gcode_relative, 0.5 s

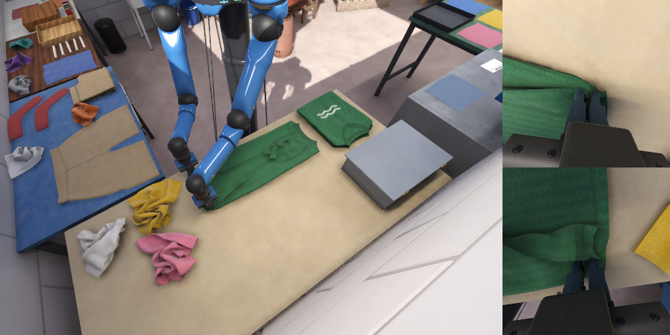R 497 -62 817, 1 0 -100, 77 -64 0, 11. L 633 100 819, -4 3 -100, 77 -64 -5, 8. Base. Camera 936 454 1792, -48 -21 -85, -31 95 -6

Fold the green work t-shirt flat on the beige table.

T1 G91 G1 X-2.5 Y2.3 Z-0.2 A-0.1 B0.1 C-0.2 S5.3
T2 G91 G1 X-2.2 Y2.0 Z0.1 A0.0 B-0.1 C0.0 S3.3
